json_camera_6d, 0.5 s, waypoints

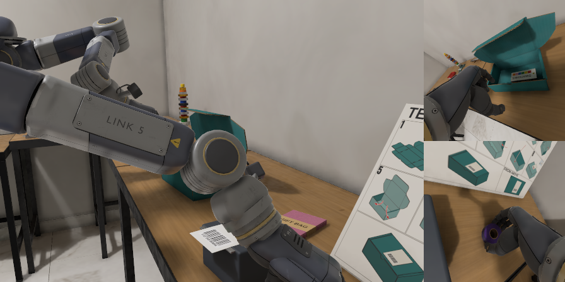R 118 231 449, 3 98 19, 94 4 -34, 50, tips 15 14 124, 21 79 126, 4 78 126, -12 78 122, -28 79 109. L -162 6 975, 20 92 34, -53 40 -75, 42, tips 15 -8 124, 15 -85 125, 6 -43 74, -10 -40 66, -21 -39 60. Base. Camera 1095, -3 -98 -20
{"right": {"position": [0.118, 0.231, 0.449], "rotation": [0.344, -0.192, 0.919, 0.938, 0.039, -0.343], "gripper": 0.050, "thumb": [0.015, 0.014, 0.124], "index": [0.021, 0.079, 0.126], "middle": [0.004, 0.078, 0.126], "ring": [-0.012, 0.078, 0.122], "little": [-0.028, 0.079, 0.109]}, "left": {"position": [-0.162, 0.006, 0.975], "rotation": [0.822, 0.033, -0.568, -0.533, 0.396, -0.748], "gripper": 0.042, "thumb": [0.015, -0.008, 0.124], "index": [0.015, -0.085, 0.125], "middle": [0.006, -0.043, 0.074], "ring": [-0.010, -0.040, 0.066], "little": [-0.021, -0.039, 0.060]}, "base": [0.000, 0.000, 0.000]}

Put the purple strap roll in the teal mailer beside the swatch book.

{"right": {"position": [0.118, 0.231, 0.449], "rotation": [0.344, -0.192, 0.919, 0.938, 0.039, -0.343], "gripper": 0.031, "thumb": [0.018, 0.046, 0.117], "index": [0.020, 0.061, 0.122], "middle": [0.004, 0.068, 0.123], "ring": [-0.012, 0.073, 0.122], "little": [-0.028, 0.075, 0.110]}, "left": {"position": [-0.162, 0.006, 0.975], "rotation": [0.822, 0.034, -0.568, -0.533, 0.396, -0.748], "gripper": 0.042, "thumb": [0.015, -0.008, 0.124], "index": [0.015, -0.085, 0.125], "middle": [0.006, -0.043, 0.073], "ring": [-0.010, -0.040, 0.066], "little": [-0.021, -0.039, 0.060]}, "base": [0.000, 0.000, 0.000]}
